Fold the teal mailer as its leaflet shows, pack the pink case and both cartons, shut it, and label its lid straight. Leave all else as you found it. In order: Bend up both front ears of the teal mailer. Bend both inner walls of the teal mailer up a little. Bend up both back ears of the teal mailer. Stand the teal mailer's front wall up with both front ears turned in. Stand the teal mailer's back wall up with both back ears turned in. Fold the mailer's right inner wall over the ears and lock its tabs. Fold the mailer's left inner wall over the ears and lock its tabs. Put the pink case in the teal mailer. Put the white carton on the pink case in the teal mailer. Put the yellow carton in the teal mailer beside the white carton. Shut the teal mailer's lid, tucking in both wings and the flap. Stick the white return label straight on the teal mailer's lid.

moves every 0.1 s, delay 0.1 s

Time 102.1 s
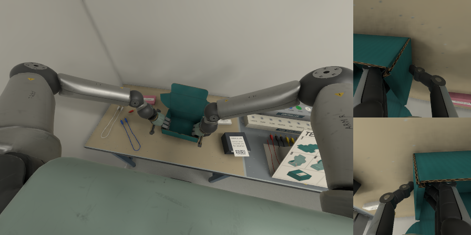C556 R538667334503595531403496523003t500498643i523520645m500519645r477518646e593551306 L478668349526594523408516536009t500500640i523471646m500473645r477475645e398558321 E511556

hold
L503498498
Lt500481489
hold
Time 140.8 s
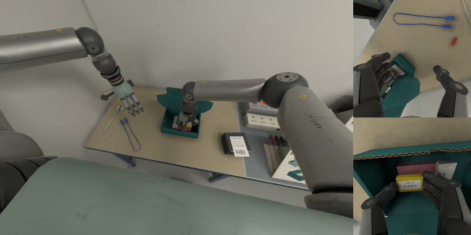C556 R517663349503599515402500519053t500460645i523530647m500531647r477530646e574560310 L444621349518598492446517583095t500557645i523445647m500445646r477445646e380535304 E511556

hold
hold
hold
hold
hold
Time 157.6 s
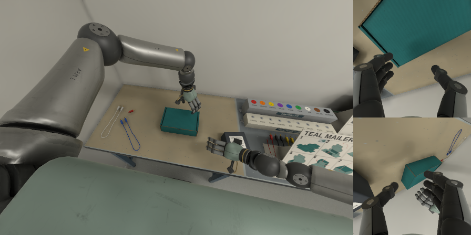C556 R550645307444556562421442482051t500461645i523530647m500530647r477530647e645564229 L518642368513599504436505577085t500553645i523450646m500449647r477450646e449539334 E511556

R509501480501514513500t500511500i500494500m500494500r500494500 L488492506504508503500e501488498
R509501480502514513500t500512500i500495500m500496500r500496500 L488493505504508503500
R510501481502514513500t500503499i500497499m500497499r500497499 L487492505503508503500
R511502481502514513500t500506498i500495499m500495499r500495499e497511490 L487493506503508503500
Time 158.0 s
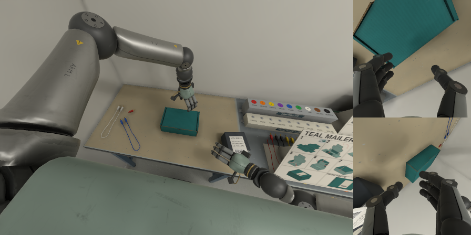C556 R554645300448545572431428494034t500471646i523523647m500523647r477523647e645565223 L513639371509599507445499583085t500552645i523450646m500449647r477450646e448534333 E511556

R511502482502514513500t500503500i500499500m500499500r500499500e496514492 L488493506503508503500
R511503482502514513500t500503500e496516495 L488493505503509503500
R511503484502514513500t500505499i500499500m500499500r500499500 L488492505503509503500
R512504484502514513500t500502500i500501500m500501500r500501500 L488492506504508503500
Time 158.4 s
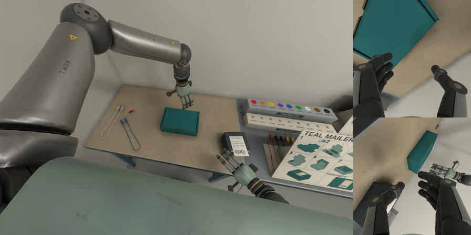C556 R561647291457532585449414507029t500475645i523521647m500521647r477521647e643572219 L508636374505599511458492590085t500552645i523450646m500449647r477450646e446530332 E511556

R512505484502513513500 L488493506504508503500
R512505484502513513500e492523495 L488493506503508503500
R512504484502514513500e491523489 L487493505503508503500
R512505484502514513500e489522486 L487492505503508503500e495496498
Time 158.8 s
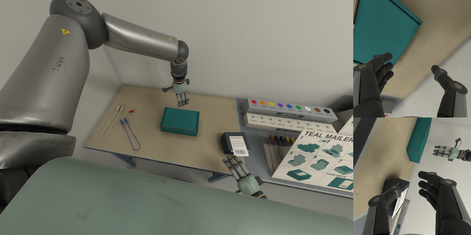C556 R567649285470522593470406513028t500476645i523522647m500522647r477522647e640581216 L503633377502599516470486594085t500552645i523450646m500449647r477450646e444526331 E511556

R513505485502514513500e489521485 L488492505503508503500e494500500
R515505487501514513500e489518484 L488493505503508503500e494500500
R520507494501514513500e490514484 L488493506504508503500
R524508502502513511500e492510486 L488492506504508503500
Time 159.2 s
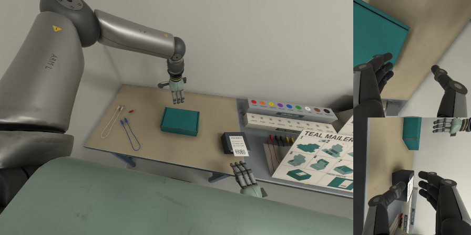C556 R575652280485516598492401515028t500476645i523522647m500522647r477522647e636589209 L498630380500598520482480596085t500552645i523450646m500449647r477450646e441525331 E511556

R526509512501508507500e497502491 L488493505503508503500
R524508520500503503500e502495496 L489493505503507503500
R515504515 L492496503502505502500
L496498501
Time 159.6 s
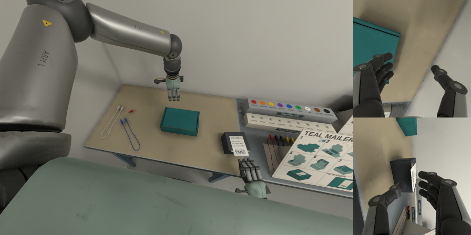C556 R585655287491514599500401514028t500476645i523522647m500522647r477522647e635588207 L494628383498597524494476597085t500552645i523450646m500449647r477450646e439522330 E511556

hold
hold
hold
hold
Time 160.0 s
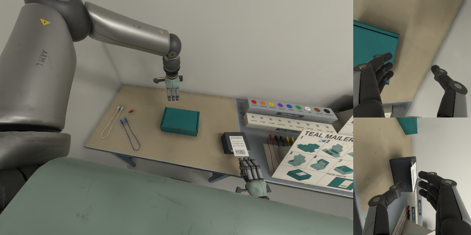C556 R585655287491514599500401514028t500476645i523522647m500522647r477522647e635588207 L494627383498597524494476597085t500552645i523450646m500449647r477450646e439522330 E511556

L499499499
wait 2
R500500507t500503500i500497500m500496500r500497500
R501501515500501500500t500505500i500495500m500495500r500495500e498502499
R501501518m500495500e498503499
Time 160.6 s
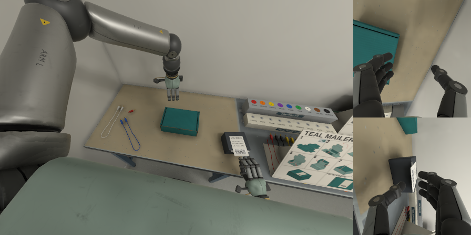C556 R586655290492514599500401514024t500478645i523520647m500520647r477520647e635589207 L494627383498597524494476597085t500552645i523450646m500449647r477450646e439522330 E511556

R501501516t500505500i500495500m500495500r500495500
R500500510t500505500i500495500m500495500r500495500
Rt500505500i500495500m500495500r500495500
Rt500505500i500495500m500495500r500495500
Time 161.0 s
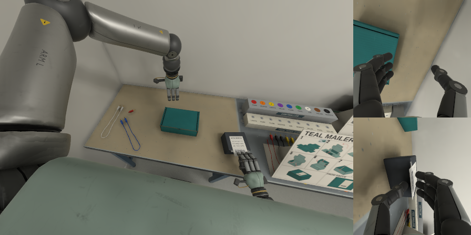C556 R586656295492514599500401514013t500483645i523515647m500514647r477514647e635589207 L494627383498597524494476597085t500552645i523450646m500449647r477450646e439522330 E511556

Rt500505500i500495500m500495500r500495500
Rt500505500i500495500m500495500r500495500
Rt500505500i500495500m500495500r500495500
Rt500505500i500495500m500494500r500495500
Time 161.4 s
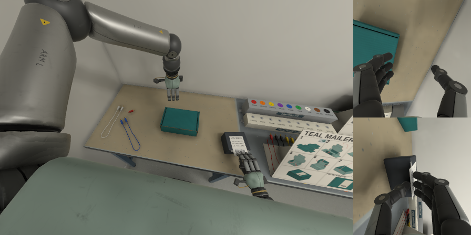C556 R586655295492514599500401514002t500488645i523509647m500509647r477509647e635589207 L494627383498597524494476597085t500552645i523450646m500449647r477450646e439522330 E511556

Rt500505500i500495500r500495500
Rt500505500m500499500
Rt500504498i500498499m500497498r500498499
R499497499t500508495i500497497m500495497r500496497
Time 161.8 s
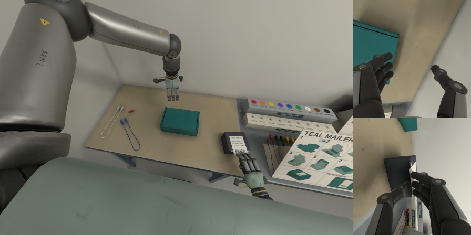C556 R586655295492514599500401514000t500491646i523506647m500507647r477507647e635589207 L494627383498597524494476597085t500552645i523450646m500449647r477450646e439522330 E511556

R499490497t500512493i500494496m500492496r500494496
R497481493t500511494m500493497
R490472486t500511495i500496499m500492497r500495498
R481465484i500497500r500498500
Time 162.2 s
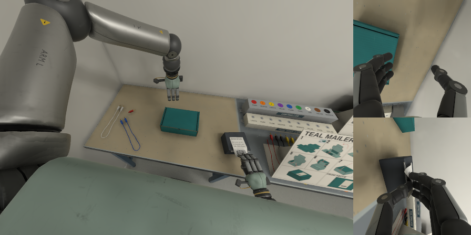C556 R584648292492515599500401515000t500494643i523501644m500507647r477502644e637584206 L494627382498597524494476597085t500552645i523450646m500449647r477450646e439522330 E511556

R472464489501501499500t500508496m500491496r500498500 L498498499
R466467497m500490496
R462479512500502500500
R460490527500503500500e478542499
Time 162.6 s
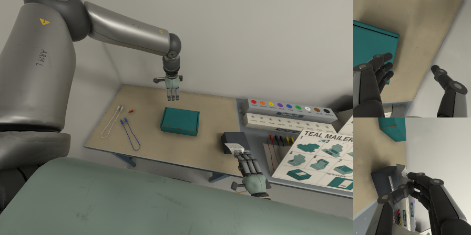C556 R571635291495515599500401515000t500494643i523500644m500507647r477500644e635588205 L494627383498597524494476597085t500552645i523450646m500449647r477450646e439522330 E511556

R460496535501502500500
R462499535501502500500
R462500536500503500500m500489496r500499500
R462499536500503500500
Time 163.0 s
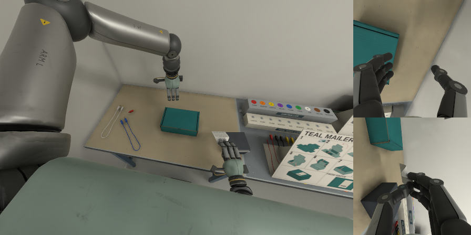C556 R554634307499514599501401514000t500494643i523500644m500507647r477500644e620611208 L494627383498597524494476597085t500552645i523450646m500449647r477450646e439522330 E511556

R462499535500502500500
R462499535500502500500
R462499536500503500500e448534519
R462499536499503500500t500508497m500488495e446530520
